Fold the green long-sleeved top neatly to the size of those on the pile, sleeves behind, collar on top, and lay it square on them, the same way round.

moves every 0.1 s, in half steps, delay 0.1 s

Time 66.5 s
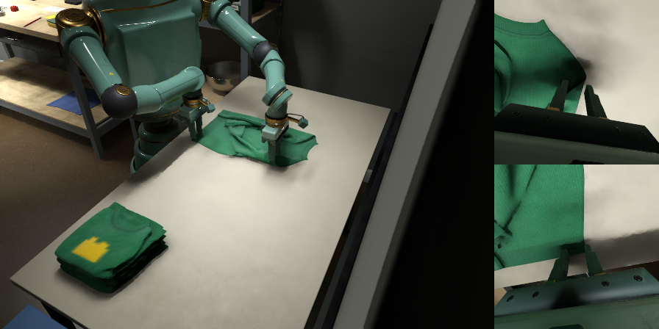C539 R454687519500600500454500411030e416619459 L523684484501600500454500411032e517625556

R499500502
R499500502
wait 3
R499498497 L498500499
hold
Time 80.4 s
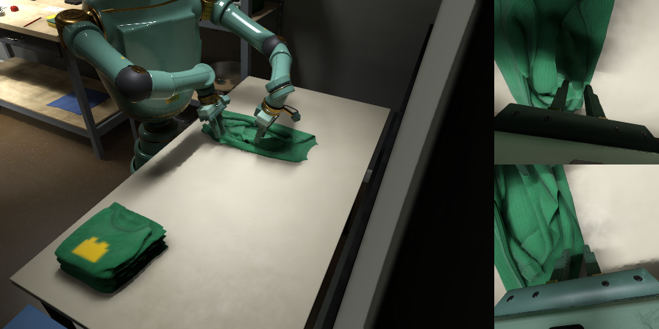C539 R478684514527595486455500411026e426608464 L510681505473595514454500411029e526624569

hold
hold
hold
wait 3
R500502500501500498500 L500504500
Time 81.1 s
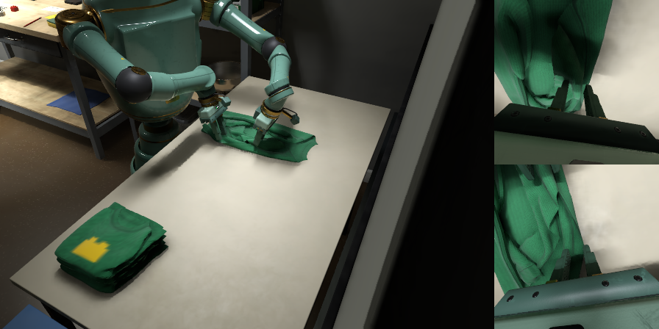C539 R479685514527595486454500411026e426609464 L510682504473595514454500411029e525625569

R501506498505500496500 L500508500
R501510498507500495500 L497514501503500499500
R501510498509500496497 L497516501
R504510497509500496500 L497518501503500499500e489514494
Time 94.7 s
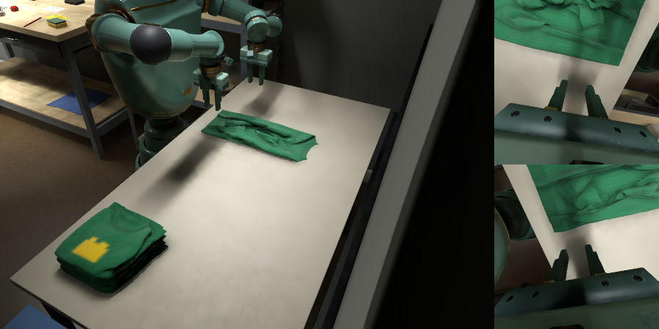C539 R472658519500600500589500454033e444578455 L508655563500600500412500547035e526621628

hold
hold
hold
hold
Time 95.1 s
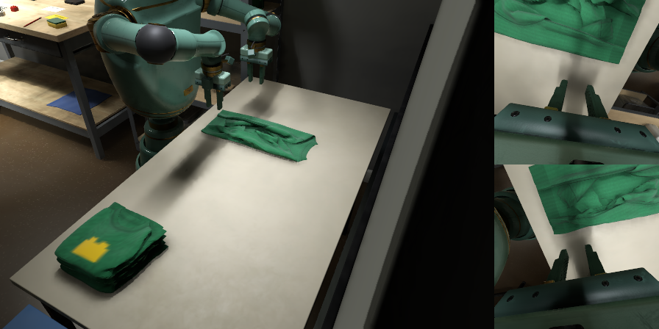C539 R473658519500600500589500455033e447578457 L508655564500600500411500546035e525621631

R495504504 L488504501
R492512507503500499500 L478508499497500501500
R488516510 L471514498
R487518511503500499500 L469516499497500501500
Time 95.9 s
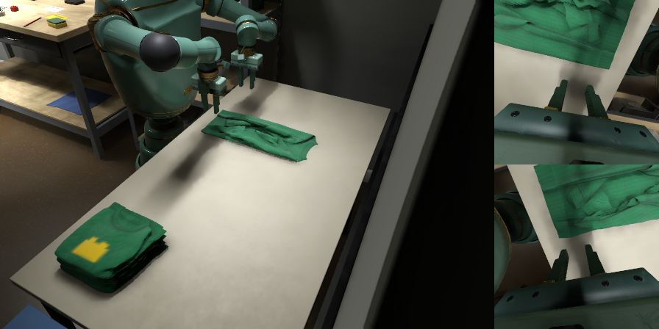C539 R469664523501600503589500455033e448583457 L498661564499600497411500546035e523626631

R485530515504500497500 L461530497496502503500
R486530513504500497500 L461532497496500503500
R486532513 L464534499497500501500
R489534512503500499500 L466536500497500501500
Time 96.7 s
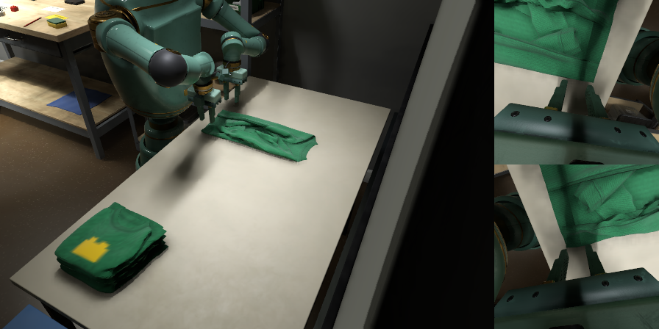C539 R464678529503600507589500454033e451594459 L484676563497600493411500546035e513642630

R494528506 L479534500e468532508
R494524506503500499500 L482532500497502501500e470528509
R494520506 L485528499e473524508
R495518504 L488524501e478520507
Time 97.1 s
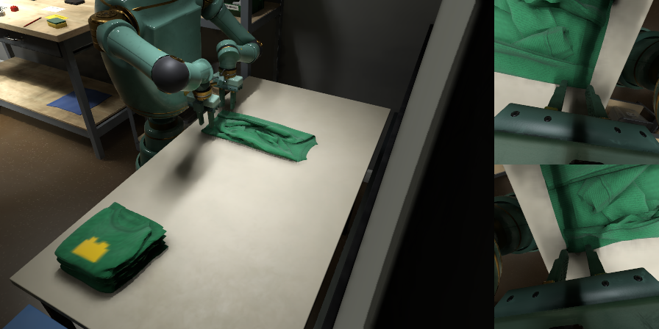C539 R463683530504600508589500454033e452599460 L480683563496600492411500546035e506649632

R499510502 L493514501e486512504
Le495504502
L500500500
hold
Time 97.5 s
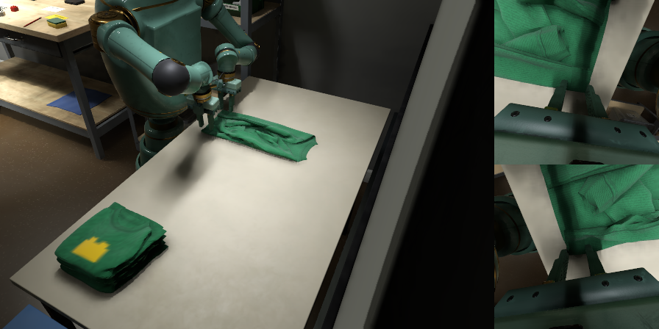C539 R463685530504600508589500454033e452601460 L479685563496600492411500546035e503652633

hold
R500504500 L500502500
R500506500 L500506500
R502508501 L500510500500498500500
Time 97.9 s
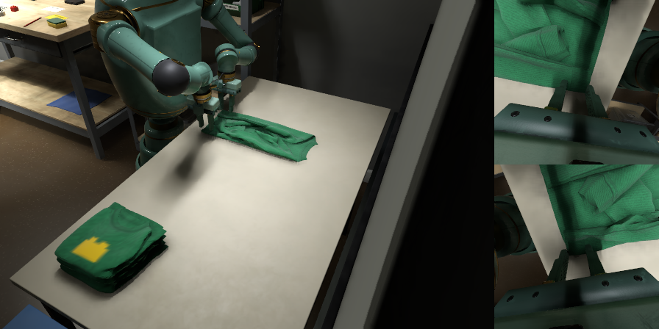C539 R463686530504600508589500454033e452601460 L479686563496600492411500546035e503652633

R503510499 L500510500
R503512499 L498510499
R501512498 L498510499
R501510498 L498510499
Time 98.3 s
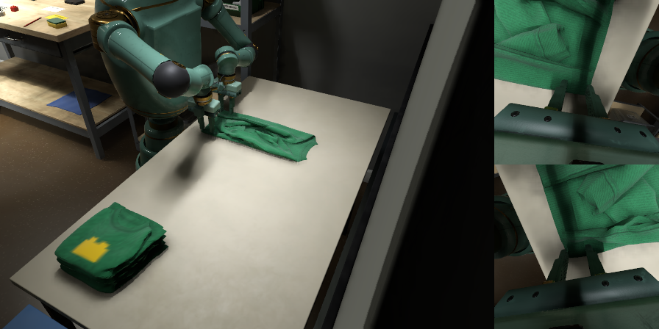C539 R464688530504600508589500454033e452603461 L479688563496600492411500546035e501653634

R500508500 L500508500500500500497
R500504500 L499504502500500500509
L499502502
hold
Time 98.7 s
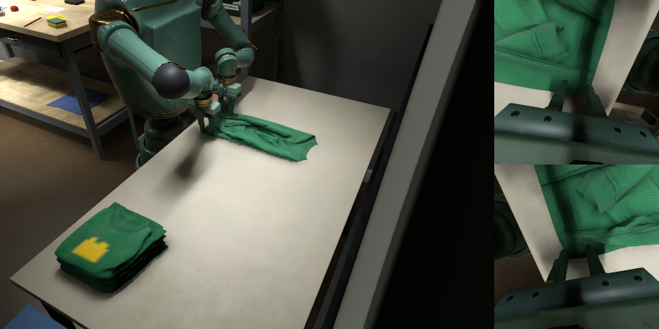C539 R464690530504600508589500454033e452604461 L479690563496600492411500546034e500654634

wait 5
R501500503
hold
hold
hold
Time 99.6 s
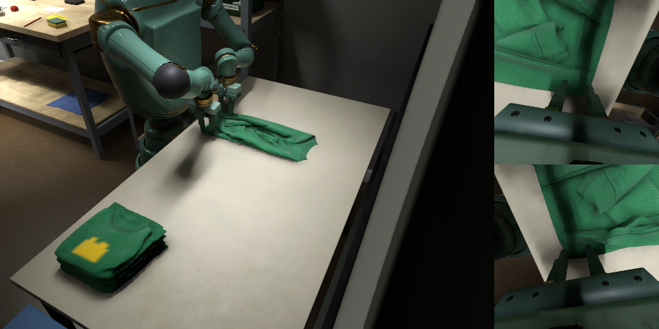C539 R464690530504600508589500454033e452604461 L478690563496600492411500545034e500654635

hold
R500502500 L500502500
R500504500 L500504500
R500506500
R500506500 L500504500
R500506500
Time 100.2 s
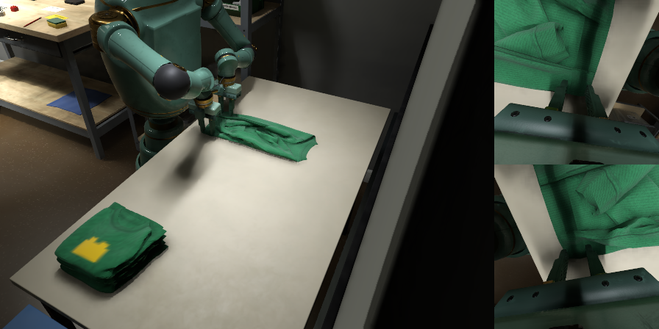C539 R464691530504600508589500454033e452605461 L479690563496600492411500545034e500654635

hold
L499504502
R500504500500502500497 L500504500500500500496
R501504498 L503504499
R504504497498500499493 L504504497500500500495
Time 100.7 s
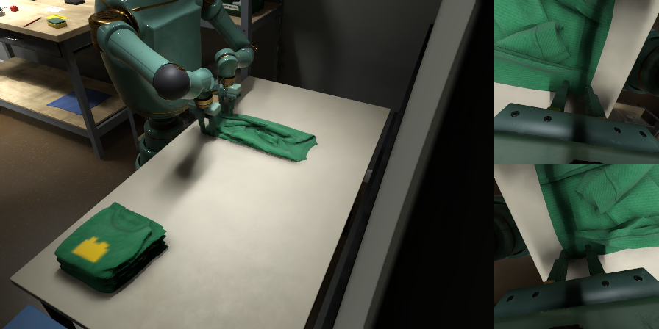C539 R464691530504600508589500454030e452605461 L479690563496600492411500545030e500654635

L505504498
R506504497500500500495 L505504498500500500494
L505504498
R506506497500500500494 L505504498501500498495
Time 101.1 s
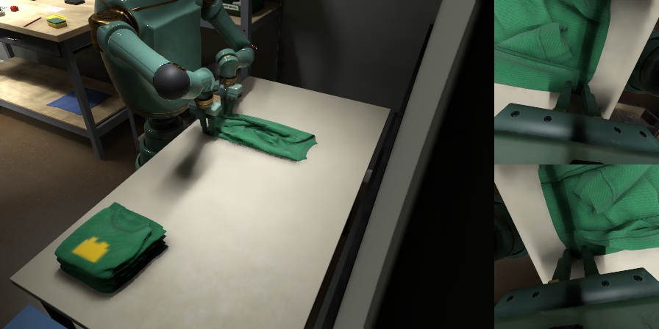C539 R465691530504600508589500454021e452605461 L479690563496600492411500545020e500654635

R506504497 L506504497
R506504497498500499495 L506504497500500500495
R505506496
R505504496499500502496 L505504498500500500497
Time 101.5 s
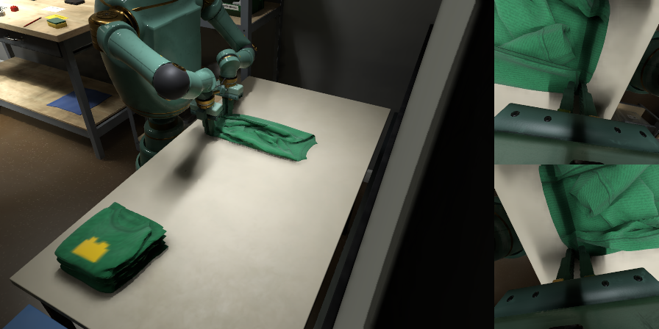C539 R466691529504600508589500454011e452605461 L480690562496600492411500545011e501653634

R505504496 L505504498
R506504497 L506506497501500498495
R506506497 L506504497
L505504498
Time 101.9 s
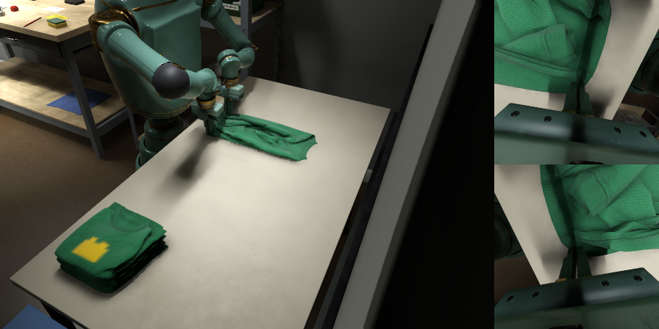C539 R467691529503600508589500454005e452604461 L481690562496600493411500546002e501653634

R504504497
hold
L503504499500500500500
hold
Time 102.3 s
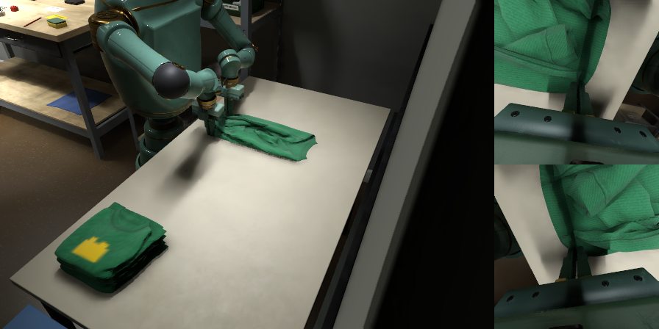C539 R467691529503600508589500454005e452604461 L481690562496600493411500546002e501653633

hold
hold
L502506501
R501506498
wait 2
R501496498 L502496501
R501488498 L502488501
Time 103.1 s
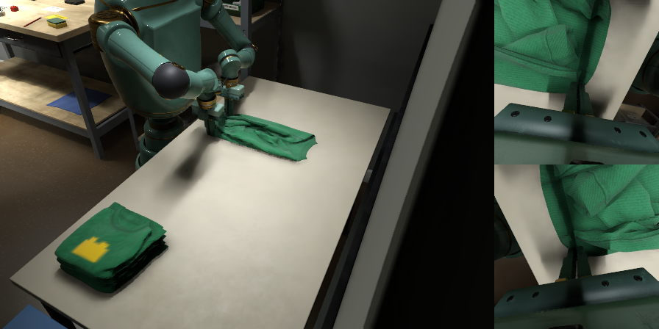C539 R467691529503600508589500454005e452604461 L481690562496600492411500545002e501653634

R501478498499502497495 L503478499
R499470497 L503470499
R501466498500500500500 L505466498
R504464497 L506466497
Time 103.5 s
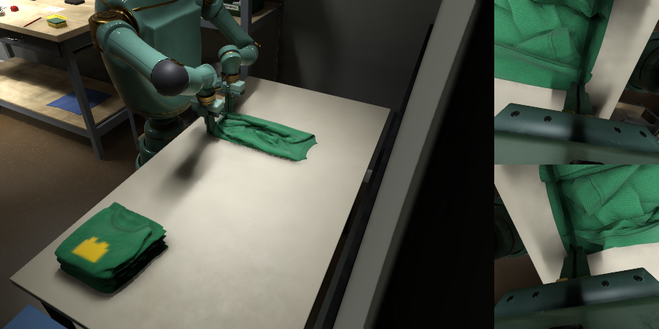C539 R467686528505600507588499453003e452601460 L482685561496600492411500546002e504651632

R505464498 L507466495
R506464497 L507466495
R507468495 L509466496
R510470494 L510470494
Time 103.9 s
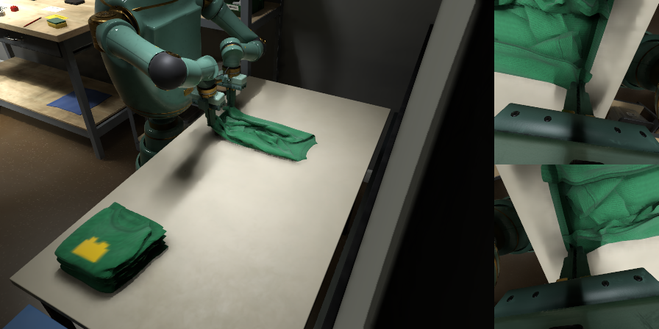C539 R469678527504600508589500454003e451596459 L484678561496600493411500546002e510646629

R512476495 L510476494
R509480496 L509480496e507490495
R504488497 L505488498e501498498
hold
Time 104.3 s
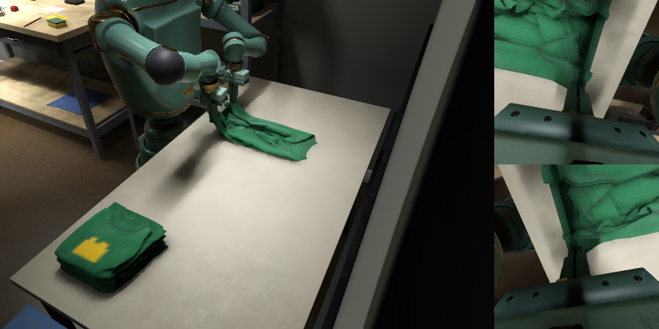C539 R471673526504600508589500454003e450592458 L486673559496600493411500546002e514641627

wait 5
L499500502
hold
hold
hold
R505488498 L504488497
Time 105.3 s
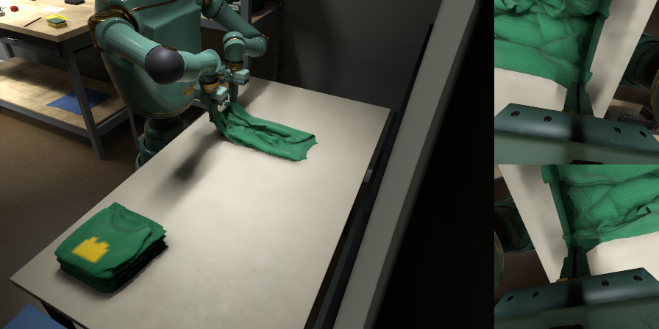C539 R471673526504600508589500454003e450592458 L486673560496600493411500546002e514642627

R509476496 L509476496498500499500
R513470493 L513468493
R515468492 L515466492
R518466491 L517466489
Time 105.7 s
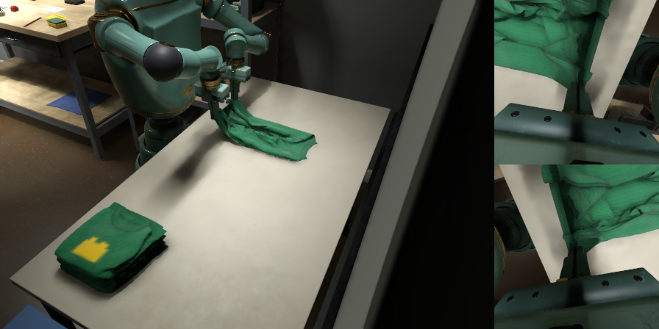C539 R472670525504600508589500454003e449589457 L488670559497600492411501546002e516638626

R521466491 L520466488
R524466488 L524466488499502502500
R527468487 L527466487
R531468485 L531468485500500500500
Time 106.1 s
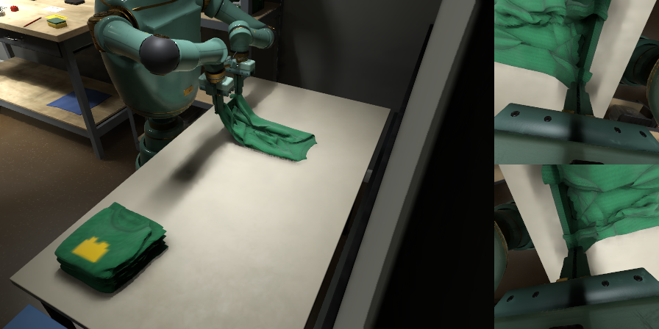C539 R477662523504600508589500454003e448584456 L492663556496600492411500546002e521631624

R534468482 L535468480e512478486
R541470479 L541470479
R546474477 L544472476
R549478476500498500500 L547478475
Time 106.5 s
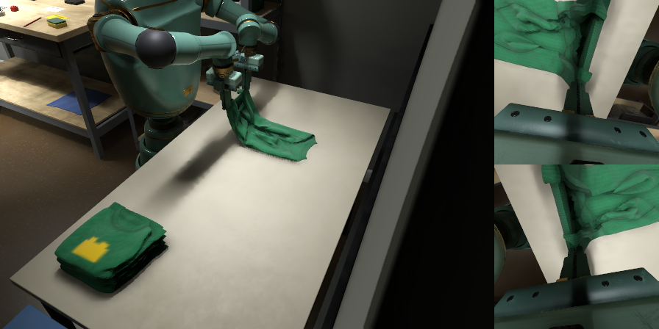C539 R484656519504600508589500454003e447580456 L500656552496600492411500546002e523626621

R550484474 L550484474500500500500
R553488474501500503500 L552488475501500503500e501496480
R555490473503500504500 L554488474503500504500e499498477
R556492471503500504500 L557492474503500504500
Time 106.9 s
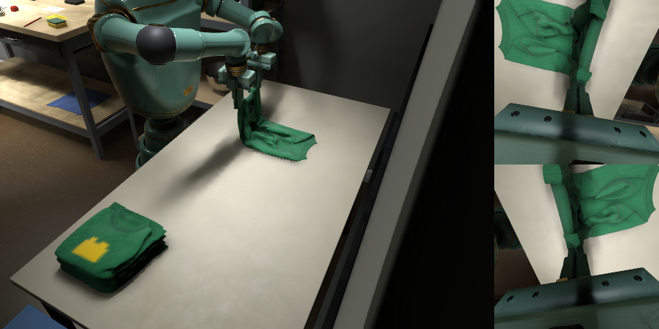C539 R495652514503600508589501454003e448578457 L510653547494600493411498546002e525623617

R556496471503500504500 L556494471501500503500
R555500473501500503500 L556500471501500503500e502488474
R556504471501500503500 L556506471e502486474
R556512471 L557512474502500501500e496496469
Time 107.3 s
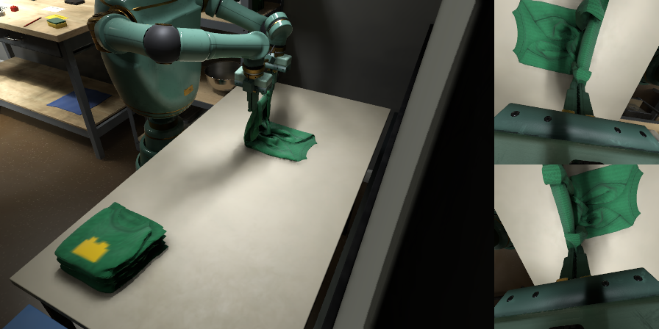C539 R507652508499599510589505455003e451579460 L522652541491599495412494547002e525621611

R555518473502500501500 L555518473501500503500
R553522474501500503500 L553522472
R551524473 L553524474500500500500
R549526476 L549528476
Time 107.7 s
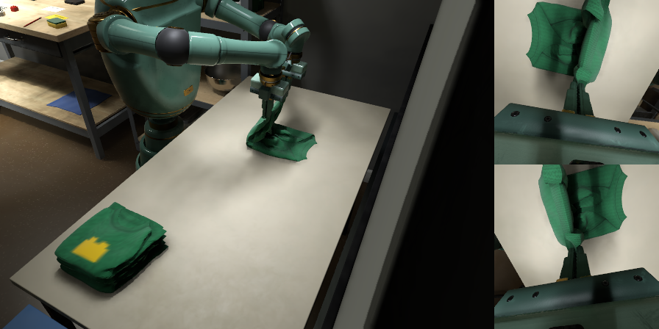C539 R519655502497599512589508455003e457583465 L534655534488599496412492547002e523621604

R546528477499500497500 L545530479499500497500
R543534478497500496500 L543534480498500495500
R541538479497500496500 L540538480
R537540481497500496500 L537540481498500495500
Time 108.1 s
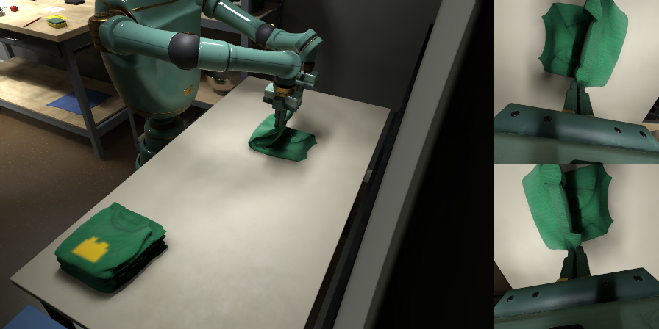C539 R529661496497599511589508455003e463589472 L544661529488599495412492547002e520622596

R532540483497500496500 L534540484498500495500
R527538487498500495500 L530538486498500495500e482504470
R524538488498500495500 L524536488497500494500
R521538491497500496500 L519538490498498492500
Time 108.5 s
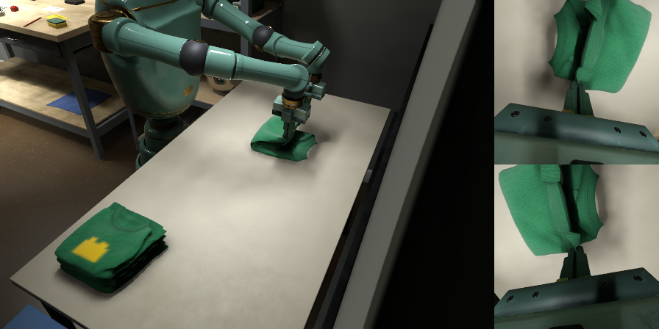C539 R536670493499599510589506455003e467596479 L551670526490599495412494547002e516622588

R517536493496502495500 L518536491
R514534494 L515536492498500495500
R511534492498500495500 L513532493497500494500
R509532496498500495500 L511532497
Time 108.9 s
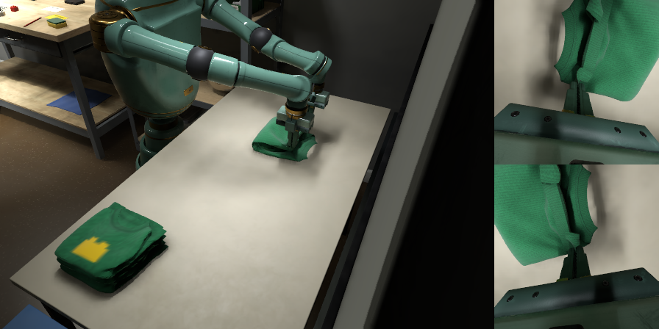C539 R540678491502600509589503454003e469603485 L555678524493600493411497546002e514622585

R509526496 L508528498498500495500
R504516497 L504516497
hold
R500500500498500499500
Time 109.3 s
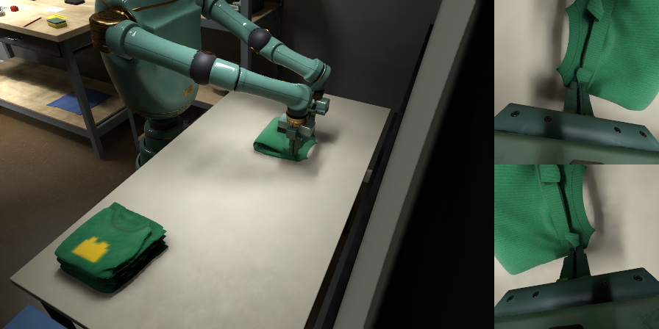C539 R541683490504600508589500454003e470607489 L556684523496600492411501546002e513622583

hold
hold
hold
hold
hold
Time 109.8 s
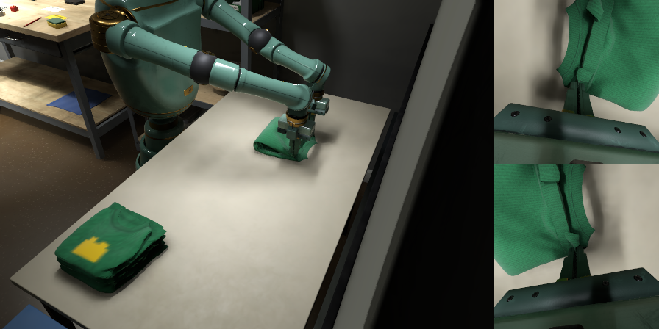C539 R541684490504600507589500454003e470607489 L556684523497600492411501546002e513622584

hold
R496504503 L496504503
R493510505 L494510503
R493512505 L494512503501500503500
R495508502500500500510 L496508503501500503510
R498504499501500498505 L498504499500500500506
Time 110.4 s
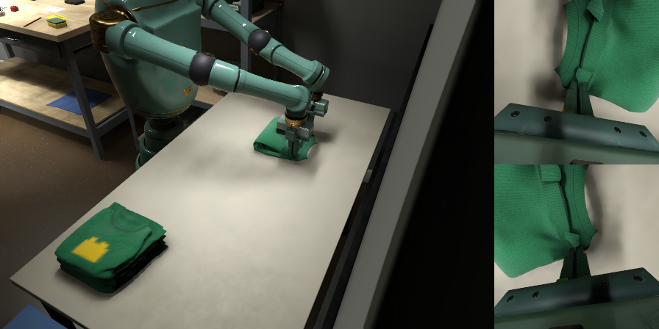C539 R540685491504600507589500454003e469608488 L556685524496600492411500546002e513623584

R503502499499500497511 L500502500
R504500500 L504500497499498497508
R505500498498500499519 L506498497499498497515
R506500497 L506500497
